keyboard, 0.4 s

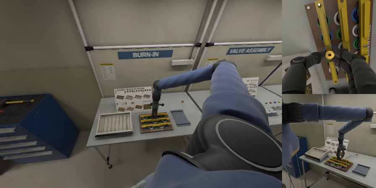R 140 816 645, 0 100 -1, -15 -1 -99, 19, tips 0 -22 176, 15 20 177, -15 19 177. Base. Camera 888, 0 64 77, 100 0 0

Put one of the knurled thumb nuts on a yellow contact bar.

> r1 e1 z7 thumb 0 -7 1 index 0 6 1 middle 0 6 1
